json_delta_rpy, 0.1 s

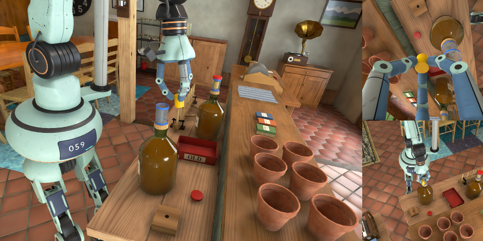R 423 105 1122, 16 4 -99, -85 51 -12, 21, tips 0 -19 146, 15 8 147, -17 9 146. Base. Camera 734 -330 1318, -49 74 -46, 79 60 11

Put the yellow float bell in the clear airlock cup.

{"arm": {"position": {"x": -14.9, "y": 2.2, "z": 2.1}, "rotation": {"roll": -0.8, "pitch": 2.2, "yaw": 0.0}, "grip": 0.04}}
